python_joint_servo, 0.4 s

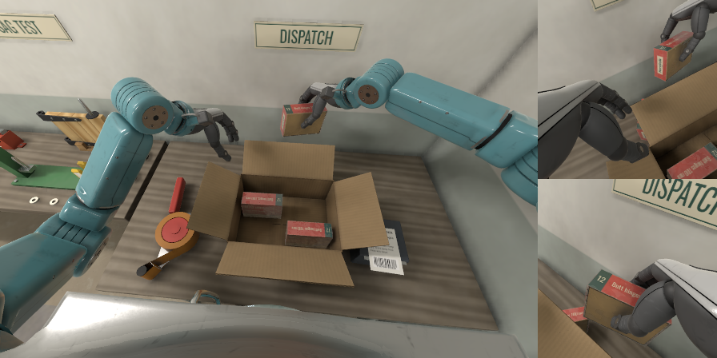R joints 79 30 -80 83 65 -43 51, 606 -49 229, -2 44 -90, 97 22 9, 33, tips 14 22 124, 20 70 125, 5 71 125. L joints 35 27 -23 119 39 -91 47, 481 133 227, -5 -39 -92, -100 3 4, 56, tips 15 -11 125, 21 -82 126, 4 -83 125. Torso joints 380. Base. Head 5 54. Camera 119 6 606, 58 5 -81, 8 -100 0
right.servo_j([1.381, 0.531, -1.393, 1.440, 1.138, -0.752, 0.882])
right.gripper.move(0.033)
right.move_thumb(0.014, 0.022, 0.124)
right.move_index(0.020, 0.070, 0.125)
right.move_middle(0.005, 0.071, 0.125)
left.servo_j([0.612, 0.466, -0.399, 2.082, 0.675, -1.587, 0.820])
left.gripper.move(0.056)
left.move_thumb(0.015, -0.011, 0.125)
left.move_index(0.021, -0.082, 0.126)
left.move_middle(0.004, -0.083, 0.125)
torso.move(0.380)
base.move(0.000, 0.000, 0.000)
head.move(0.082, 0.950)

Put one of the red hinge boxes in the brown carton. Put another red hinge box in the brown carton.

right.servo_j([1.326, 0.581, -1.391, 1.901, 0.727, -1.021, 1.454])
right.gripper.move(0.018)
right.move_thumb(0.020, 0.056, 0.111)
right.move_index(0.020, 0.047, 0.117)
right.move_middle(0.005, 0.058, 0.121)
left.servo_j([0.610, 0.467, -0.399, 2.085, 0.675, -1.588, 0.822])
left.move_thumb(0.015, -0.012, 0.125)
left.move_middle(0.004, -0.082, 0.125)
